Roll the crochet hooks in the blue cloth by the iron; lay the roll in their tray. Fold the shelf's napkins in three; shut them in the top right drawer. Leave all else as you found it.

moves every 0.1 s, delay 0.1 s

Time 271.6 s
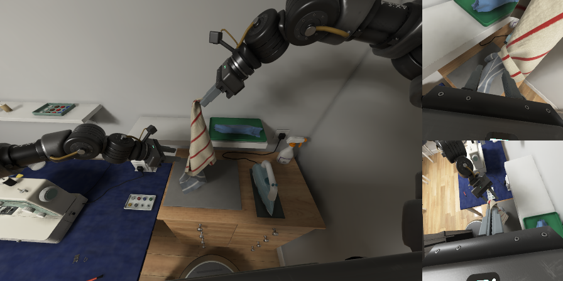C545 R492555345433574505506500600002e598511319 L463616345565564540552500415044e362563291 E495545

L497499500500504499500
L493498501500508498503
L489497501500512497500
L487496501501514497506e493495492
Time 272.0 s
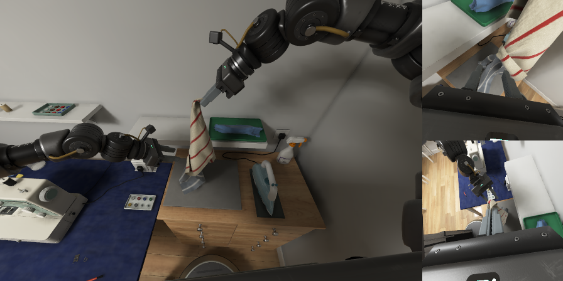C545 R492555345433574505506500600002e598511319 L462616346568563536547499412044e361563289 E495545

L485496502501516496500e495494494
L485496502501517496500
L485496501501517496500
L485495501501517496504
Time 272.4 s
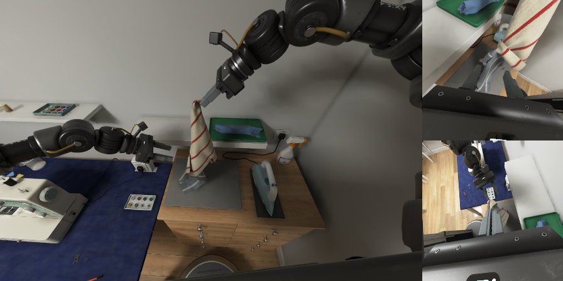C545 R492555345433574505506500600002e598511319 L456615346578559521526499404050e359562287 E495545

L485495501501517496500
L485495501500516497500
L488497500500513497500
L491497500501510498500
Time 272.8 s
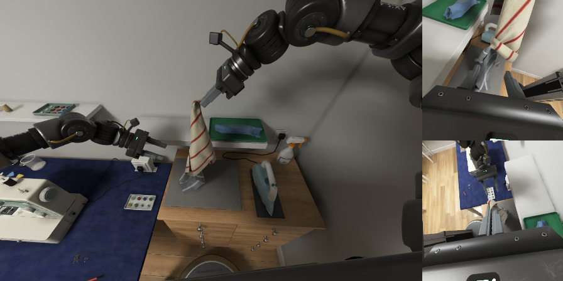C545 R492555345433574505506500600002e598511319 L449612347584554500500499400054e361559290 E495545

L495499499500505499500
hold
hold
hold
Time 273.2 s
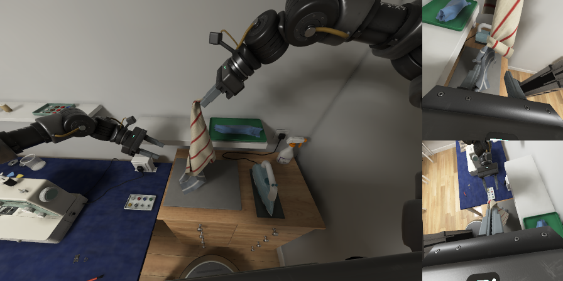C545 R492555345433574505506500600002e598511319 L447612347585553495494500400054e362558291 E495545

hold
hold
hold
hold
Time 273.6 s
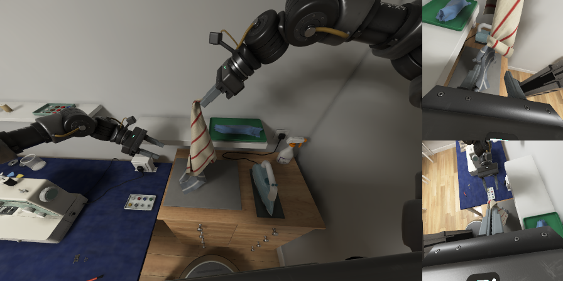C545 R492555345433574505506500600002e598511319 L447612347585553495494500400054e362558291 E495545

hold
hold
hold
hold
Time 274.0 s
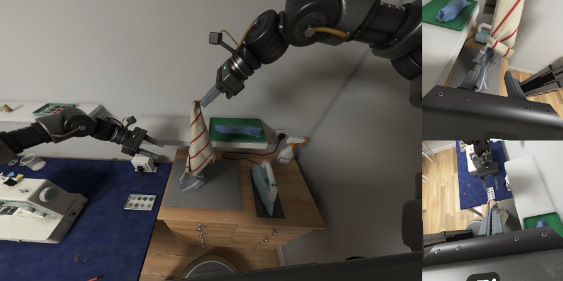C545 R492555345433574505506500600002e598511319 L447612347585553495494500400054e362558291 E495545

hold
hold
hold
hold
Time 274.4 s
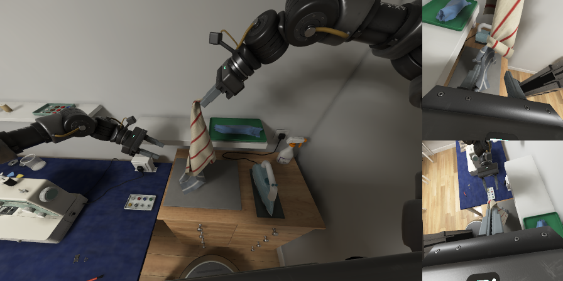C545 R492555345433574505506500600002e598511319 L447612347585553495494500400054e362558291 E495545

hold
hold
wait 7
L504494507500500498497
L508489514500500496493
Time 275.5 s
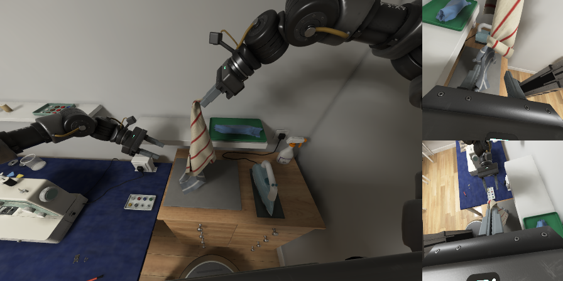C545 R492555345433574505506500600002e598511319 L448611348585552495494500400054e362558292 E495545

L513484520500500493500
L516482523500500492500
L520483521499500491493
L523485516499500491500
